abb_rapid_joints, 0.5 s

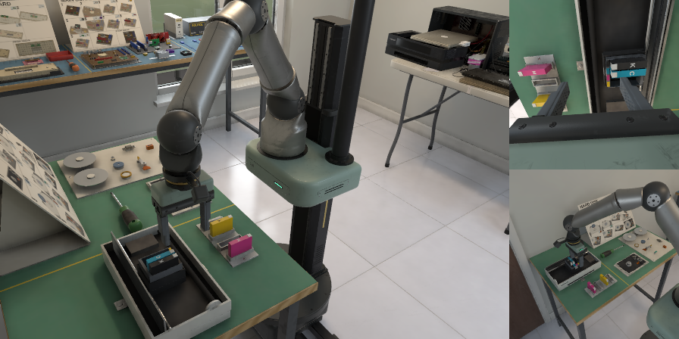R joints -23 34 13 86 -8 60 -53, 531 299 127, 1 0 -100, 100 0 1, 77. Torso joints 457. Camera 805 907 677, -50 -69 -52, -82 57 3
MoveAbsJ [-22.7,34.5,12.6,86.4,-8.2,59.7,-52.8], vmax, fine, tool0;
g_MoveTo 76.9;
Set_torso [456.8];

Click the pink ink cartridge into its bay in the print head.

MoveAbsJ [-26.9,25.4,14.1,108.1,-8.2,47.2,-44.7], vmax, fine, tool0;
